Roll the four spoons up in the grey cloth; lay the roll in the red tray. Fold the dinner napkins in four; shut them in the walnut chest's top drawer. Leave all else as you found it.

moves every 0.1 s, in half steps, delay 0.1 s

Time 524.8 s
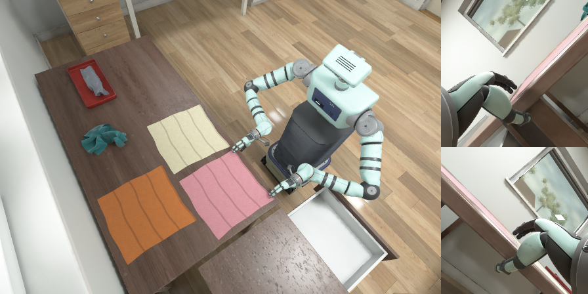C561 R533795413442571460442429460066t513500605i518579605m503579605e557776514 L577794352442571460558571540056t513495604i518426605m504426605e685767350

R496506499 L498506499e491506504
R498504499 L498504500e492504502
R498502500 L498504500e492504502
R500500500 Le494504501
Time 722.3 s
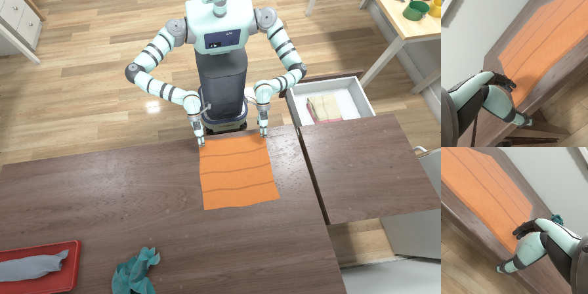C567 R464736363501600492514492401066t512500605i518578605m503578605e393682422 L538736374501600492485508599066t513500605i518421605m503422605e589715448

R498504510473500496500 L499504511473500496500
R498504510473500496500 L498504510473500496500
R498506510473500496500 L498506510473500496500
R499508508473500496500e495526507 L499508508473500496500
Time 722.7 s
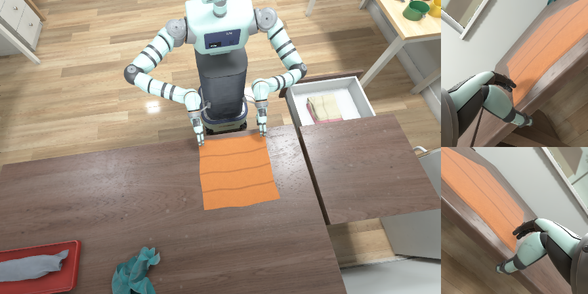C567 R464737364504596472514472405066t512500605i518578605m503578605e389687425 L538737375504596472486529595066t513500605i518421605m503421605e592720454

R499510506473500496500e497528505 L501510507473500496500
R499510506472500497500e497534505 L501510504472500495500
R499512506471500496500e499538506 L500510503473500496500
R501510504472500495500e501538507 L498510504473500496500
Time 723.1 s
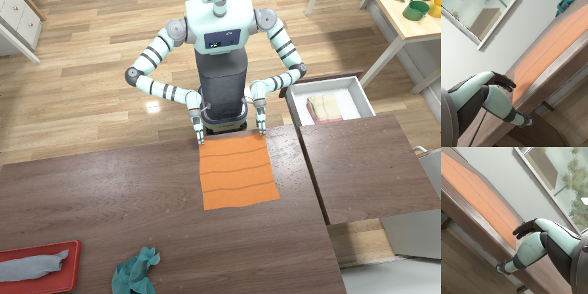C567 R463740365506588453513452413066t512500605i518578605m503578605e388693427 L538740376507588452487548587066t513500605i518421605m503421605e593725459

R500510503473500496500 L499510506473500496500
R500512503475500498500 L501512504473500496500
R500512503476500496500 L500512503476500496500
R500510503485500497500 L500510503483500498500
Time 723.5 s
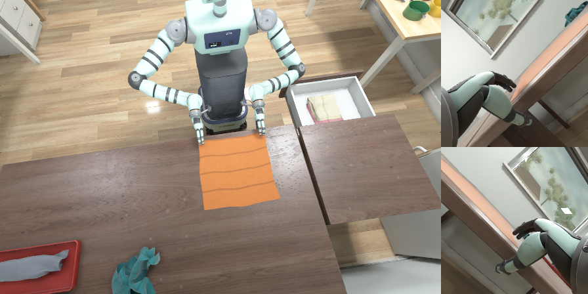C567 R463742365509576436511435425066t512500605i518578605m503578605e388701429 L538742376509576436489565575066t513500605i518421605m503421605e594729463

R500508503492500499500 L500510503492500499500
R500508503 L501508502
R503508503 L503510503
R504504502 L503508503e499500496
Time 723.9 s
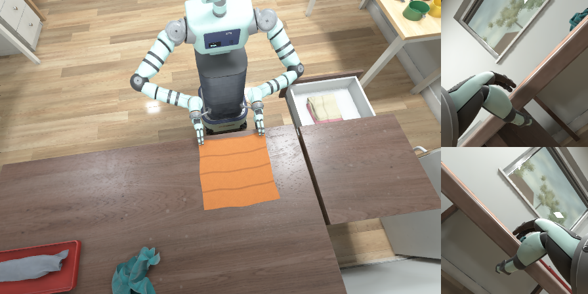C567 R463745365510571430510429430066t512500605i518578605m503578605e388705430 L538744375510570430490571570066t513500605i518421605m503421605e593731465

R504502502 L501508504e501500494
hold
Ri500498501 Li500502501m500502500
Rm500497500 Lm500503500
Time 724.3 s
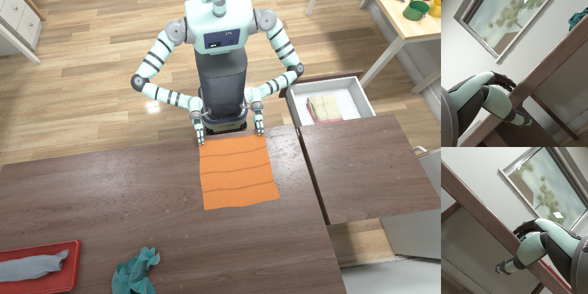C567 R463746365510570430510429430069t512500605i518580605m503581605e388707429 L538746376510570430490571570068t513500605i518420605m503419605e593731465

Ri500497501
Rm500496500 Li500503501
R501500502i500496501 Lm500504501
R501500504 L504500502i499504501
R501500507m500496500 L502500506m500504500
R500500510i500495500 L502500512
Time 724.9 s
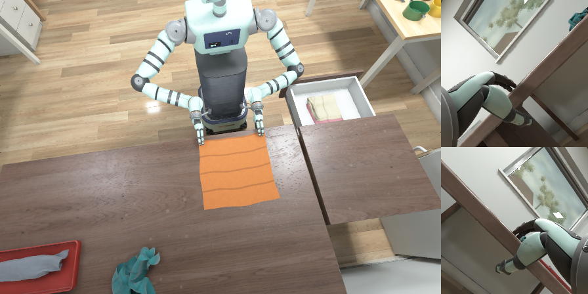C567 R463746365510570430510429431068t512500605i518581606m503580605e388707430 L538746376510570430490571570067t513500605i518420606m504420606e594731465

R500500516m500495500 L501502517i500504500
R500500518i500494500 L501504520
R506494501500500500500 L504496502500500500500
Rm500494500
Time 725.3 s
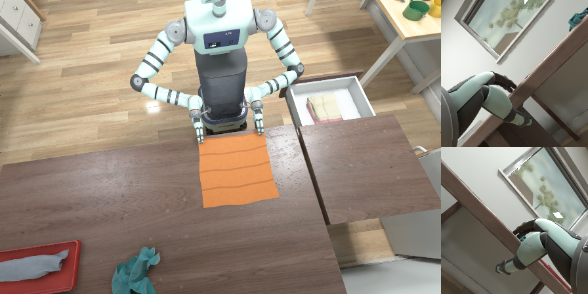C567 R463746367510570429510429431068t512500605i518580605m503580605e387707431 L538745377511570429490571569064t513500605i517423606m504423605e594731466

Li500500499m500499500
R503498500501500502500 Li500498500m500498500
Rm501497501 Li500497500
L504498502
Rm501498501 Le501490492
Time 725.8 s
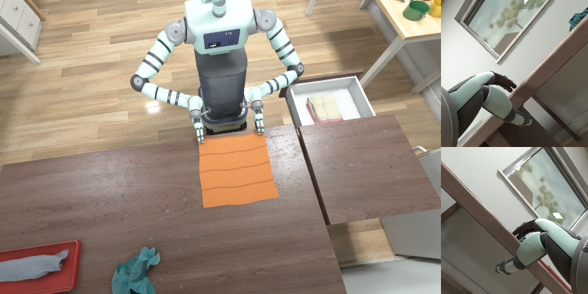C567 R463745366510570429510428431065t512500605i518577605m504577605e388707430 L538745377511570429490571569066t513500605i518422606m504422605e594731466

Le504484489
Ri501498501m500498500 Le503482487
hold
Ri501499501
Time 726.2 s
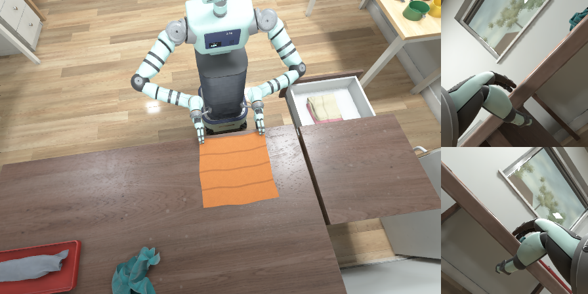C567 R464745366510570429510428431065t512500605i518577606m504577606e387707430 L539745377511570430490571569066t513500605i518421606m504422605e595729464

Ri500499500m500499500
Rm499499500
Ri500499500m499500500
L498498501e507470481
Ri499500500 Le513442463
Le511432457
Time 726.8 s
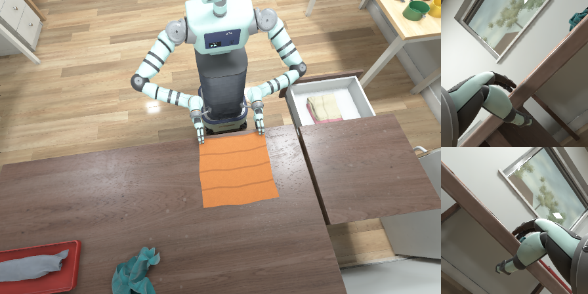C567 R463745366510570429511428431066t512500605i518578606m503578606e387707430 L538745377511570429490571569066t513500605i518421606m504422605e596726462

Le507430458
Le500430459
Le496438464
Rm500500499
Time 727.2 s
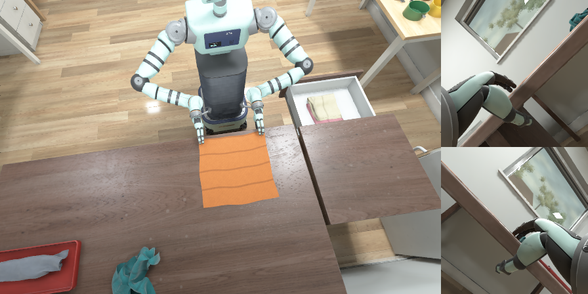C567 R463745366510570429511429431066t512500605i517578606m503578605e387707430 L538745377511570429490572569066t513500605i518421606m504422605e597711453

hold
L501496502
hold
L500498503
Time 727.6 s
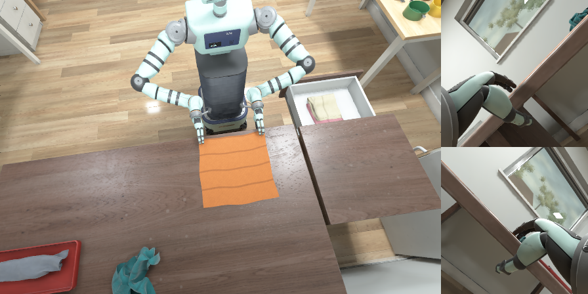C567 R463745366510570429511429431067t512500605i517579605m503579605e387707430 L538744377511570429490571569066t513500605i518421606m504422605e597707451

Ri501500500m500500501
R501500502 L500500500
L500502500
R500502500503500500500 L500504500
R500502503i500499500 L498504501501500502500
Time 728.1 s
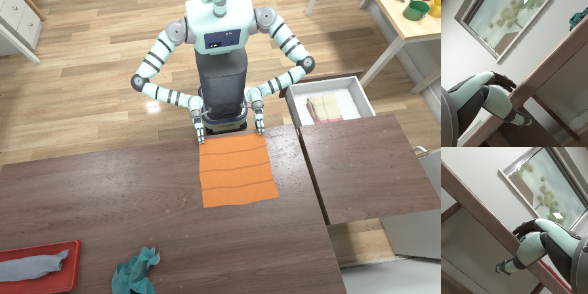C567 R463745366510570429510429431067t512500605i518579605m503580605e388707430 L538745376511570430490571569066t513500605i518421606m504422605e597707451

Ri500498500 L498502504
R498504507m500497500 L499502508
R499502514i500497500 L499502514e500498500
R498500517i500496500 L497500518i500502500
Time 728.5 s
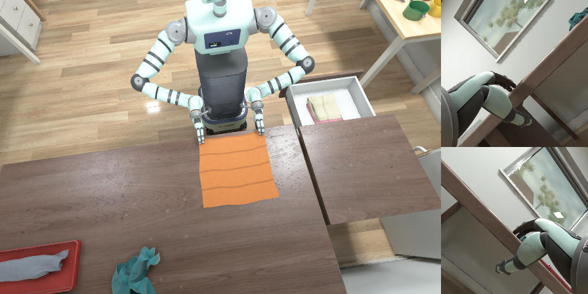C567 R463746367510571430511429430069t512500605i518581605m503582605e387707431 L538746377510570430489571570068t513500605i518420605m503420605e597708452

R498502517i499495501m501495500 L495500519i500504500m500503500
R497502518m501495500 L498500520m500503500
R497500518i499495501m500494500 L498500520
R498500517i500494501 L497500518i500504501m500504501
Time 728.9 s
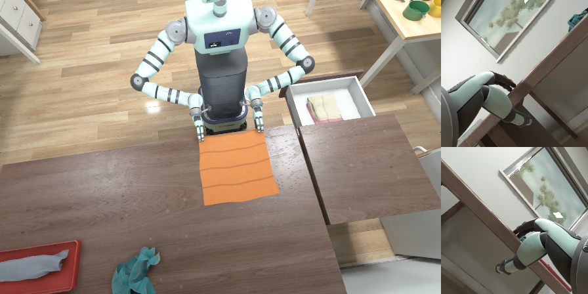C567 R463746370510570430511429430069t512500605i518581605m504581605e386708432 L537746381510570430490571570068t513500605i518420605m503419605e598709453

R498502517m500494500 L498500520
R497502515i500494501m500494500 L498500517i500505501m500505501
R496502514 L499500514m500505500
R499500508499500498500m500494500 L499498508499500498500m500505500
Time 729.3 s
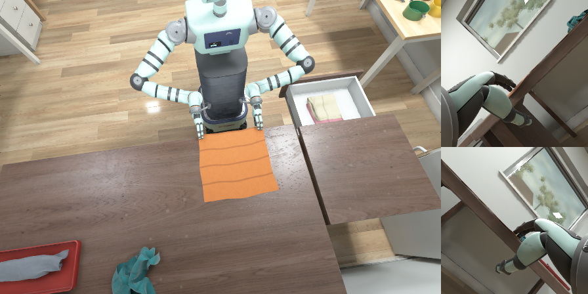C567 R462746374510570430511429430068t512500605i518580605m504580605e385709433 L537746385510570430489571570067t513500605i518420605m503420606e598710454

R498496501490500498500i500493500m500494500 L500496503490500498500m500505500
R499498496483500498500e507512499 L500496497482500497500i501504500e495508497
R501502494477502498500 L502500496476500496500
R502506496475500495500i500498500m500498501 L501504494473500496500i501500500m500500499
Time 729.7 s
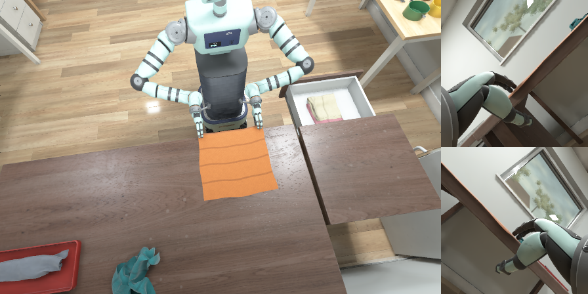C567 R462745374511565425510424436064t512500605i518576605m504576605e385710434 L537745385511565425491576564064t513500605i518424606m504424606e598712454

R502506496476500496500i500500501m500500501 L499504496476502496500i500497500m500498500
R502504496482500497500i500501501 L500502497482500497500i499497500m500497500
Rm500501500 L500500500492500499500
Ri500501500 L500498500
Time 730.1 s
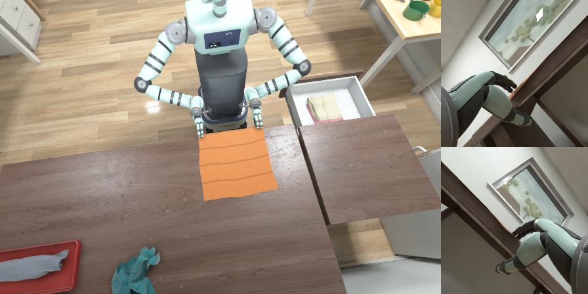C567 R463746372512551415507414449064t512500605i518576606m504576606e387716435 L537746383513551415493586550065t513500605i518423606m504423605e596716455

Rm500501500 Li500499500
Ri501502500m500502500
Rt500505500i500498500m500495500 Lt500496500i500504500m500505500
R500494500m500495500 L501494502i500504500
R500492500t500505500 L501492502t500496500i500504500m500505500
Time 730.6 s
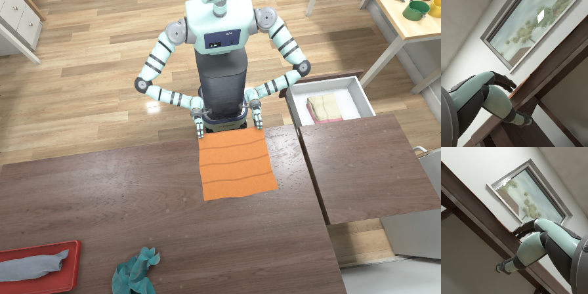C567 R463746372512551415507414450062t513502605i518576606m504576606e387716435 L537746383512550414493586550062t513498605i518424606m504424606e596716455

R500492500498500501500t500505500i500498500m500495500 L500492500t500496500i500504500m500505500
R500492500t500505500m500495500 L500492500497500500500t500496500i500504500m500505500
R500492500i500498500m500495500 L500492500t500496500i500504500m500505500
R500492500499500498500t500504500m500495500 L500492500t500496500i500504500m500505500
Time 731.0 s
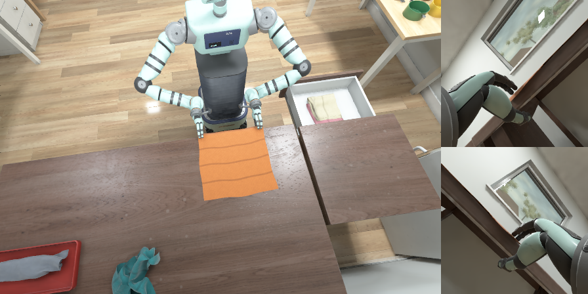C567 R463745372512550414508414450052t513507605i518574606m504570606e387716435 L537745383512549414493587549052t513494605i518428606m504430606e596716455

R500492500t500504500i500498499m500494499 L500492500t500496500i500504500m500505500
R500492500t500504500i500498499m500494499 L501492502t500496500i500505500m500506500
R501492502t500504500i500497500m500494500e502492493 L501492502t500496500i500505500m500506500
R501492502t500504500i500495500m500495500 L500492500t500496500i500505500m500506500e496492493
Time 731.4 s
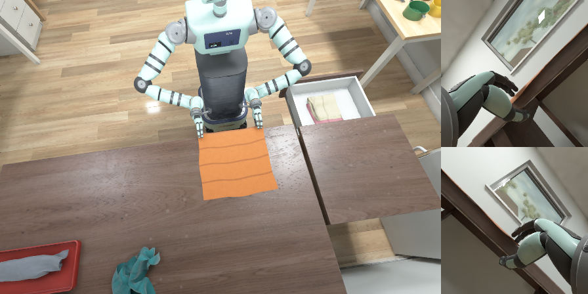C567 R463744371512550414507413451044t513512605i518571605m504564605e387716435 L537744382512549414493587549042t513489605i518434606m504437606e596716455

R500492500498500501500t500504500i500495500m500495500 L500492500t500496500i500506500m500506500
R498492501t500504500i500495500m500494500 L500492500497500500500t500496500i500506500m500506500
R498492501499500498500t500504500i500495500m500495500 L500492500t500496500i500506500m500506500
R500492500t500504500i500495500m500494500 L501492502t500495500i500506500m500506500
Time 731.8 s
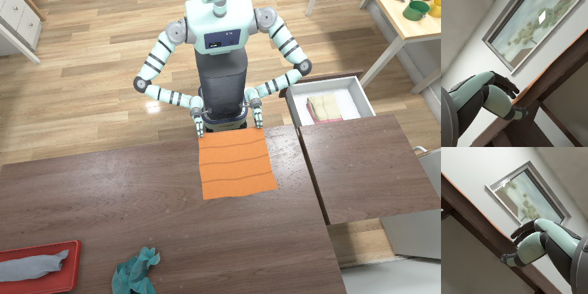C567 R463743371512549414507413451034t513516605i518566605m504559606e387714434 L537742382512548413493588548031t513485605i518440606m504443606e596714454

R500492500t500504500i500495500m500494500 L501492502t500495500i500506500m500506500
R501490502498500501500t500504500i500495500m500494499 L500492500t500495500i500506500m500506500
R501492502t500504500i500495500m500493499 L500492500t500495500i500506500m500507499
R500492500t500505500i500495500m500494499 L500492500t500494500i500506500m500507499
